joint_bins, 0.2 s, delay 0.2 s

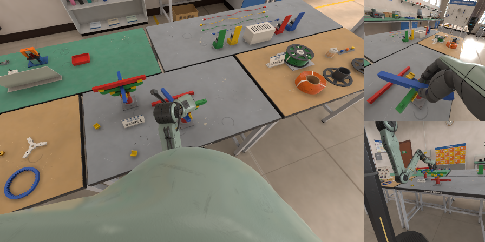R joints -21 0 132 -25 -95 66, 546 106 218, 32 30 -90, 68 -73 0, 12, tips 19 38 148, 30 69 150, 8 70 149, -14 52 67. Torso joints 726. Base. Head 10 60. Camera 96 12 870, 49 9 -87, 17 -98 0

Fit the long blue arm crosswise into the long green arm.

130 130 121 121 127 139 0 128 128 128 128 128 128 128 128 128 128 128 128 128 128 128 128 128 128
